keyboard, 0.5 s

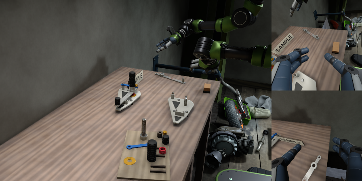R 146 423 1573, -82 57 9, 11 0 99, 84, tips 0 -51 145, 12 50 146, -12 50 146. L 318 437 1216, -15 60 79, 95 30 -5, 42, tips 0 30 145, 12 -29 146, -12 -29 146. Base. Camera 596, 0 41 91, 100 0 0

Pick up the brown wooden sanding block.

R> x18 thumb 0 7 0 index 0 -6 0 middle 0 -6 0 L> d57 r10 w54 k6 e11 l13 z4
